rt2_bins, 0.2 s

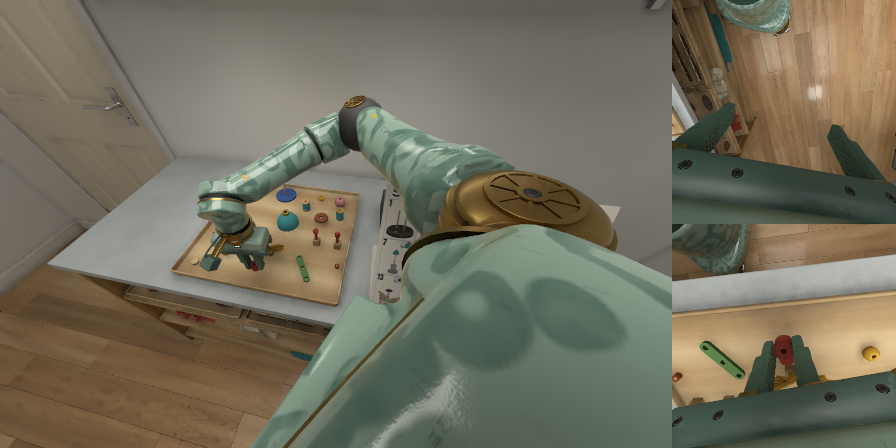R 451 -193 65, -1 0 -100, 86 51 -1, 21. L 350 264 326, 0 0 -100, 0 100 0, 110. Base. Head -55 48. Camera 113 -64 547, 38 -55 -74, -82 -57 0

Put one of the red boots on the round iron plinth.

0 128 127 144 128 127 127 221 128 128 128 128 128 128 0 128 128 128 128 128
